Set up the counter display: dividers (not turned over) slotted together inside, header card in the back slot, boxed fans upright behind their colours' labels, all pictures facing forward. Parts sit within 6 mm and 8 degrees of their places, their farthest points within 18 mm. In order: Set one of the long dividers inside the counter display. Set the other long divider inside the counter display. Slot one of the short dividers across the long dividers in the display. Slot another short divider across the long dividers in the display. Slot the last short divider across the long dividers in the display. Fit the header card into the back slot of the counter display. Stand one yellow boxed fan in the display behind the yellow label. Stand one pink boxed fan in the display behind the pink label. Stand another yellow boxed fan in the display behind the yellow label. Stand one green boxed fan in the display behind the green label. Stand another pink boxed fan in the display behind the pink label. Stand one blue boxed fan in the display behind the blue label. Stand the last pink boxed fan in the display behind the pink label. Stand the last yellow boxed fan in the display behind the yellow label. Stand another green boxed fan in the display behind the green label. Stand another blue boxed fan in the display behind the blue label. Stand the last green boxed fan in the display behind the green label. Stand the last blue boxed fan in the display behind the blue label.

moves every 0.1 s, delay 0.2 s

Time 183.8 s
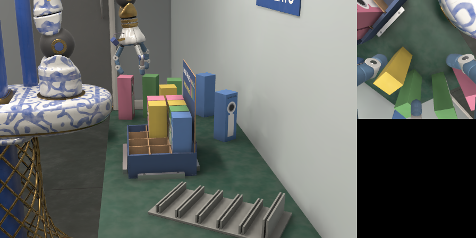C518 R462581655512599500451506587092t500446647i547527646m453527647e393472627

R483505552496467500500
R483506552496467501500
R483508553497467501500
R483511551497468501500
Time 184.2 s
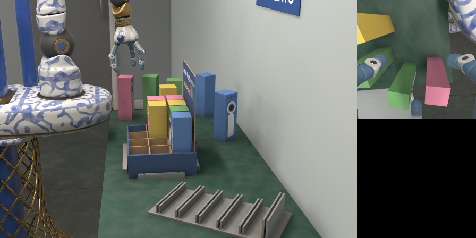C518 R455583677513599499416511553092t500446647i547527646m453527647e399471631

R487517540497475501500
R492521526499484500500
R496516513500492500500
hold
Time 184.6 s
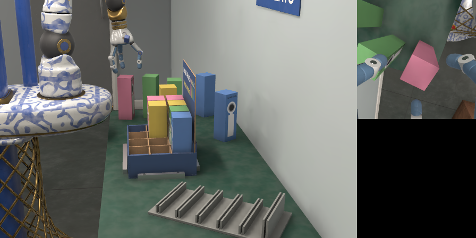C518 R448589696512599498402512514092t500446647i547527646m453527647e410473641

hold
R500500500
Rt500501500i498499500m501500500
R500504500501501500500t500507500i493496500m506497500
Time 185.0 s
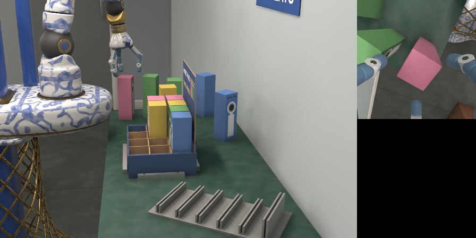C518 R447592698512599499401512509092t500446647i547527646m453527647e414474644

R500509500501501501500t500511500i489494500m510495500
R500512500t500512500i489494500m510494500
R500513500500501500500t500512500i490494500m510494500
R500511500t500512500i490494500m511494500
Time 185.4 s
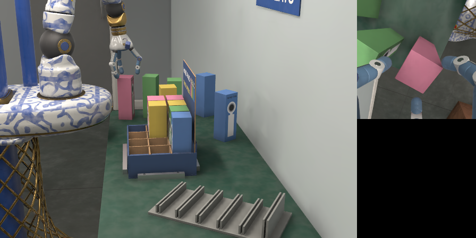C518 R447594698511599500401511510076t500455647i540523647m459523647e415474645

R500508500t500512500i502501500m508496500
R500506500t500503500i498500500m502499499
Rt500502498i492497498m506497498
R500502499t500504498i485493497m511495497
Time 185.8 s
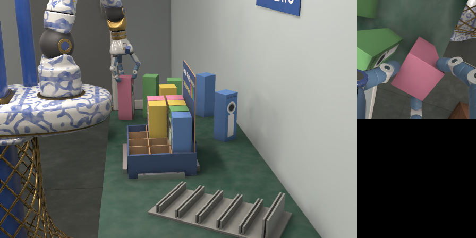C518 R447598698512599500401512511060t500467647i537520647m466519647e418475648

Rt500507498i485493497m513495497
Rt500507498i486494497
R501492498
R501481496500502500500i487495497m513497497
R502473489502511500500i486495497
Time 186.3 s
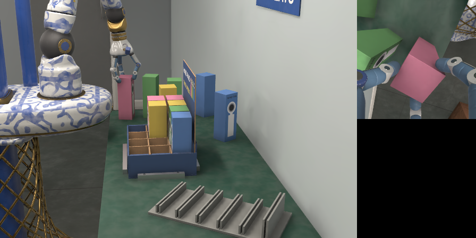C518 R447599698512599500401512511058t500466646i535518646m466518646e418476648

R504472482503522500500i487495497
R506477477504529501500
R507484475505532501500
R507490475505532501500
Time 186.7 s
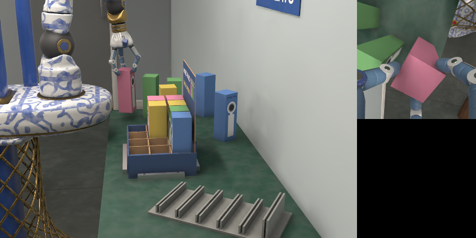C518 R448589693512599500405511528058t500467646i535518646m467518646e410473640

R507492475505532501500
R507493475505532502500
R507494475505532502500
R506495475504532502500
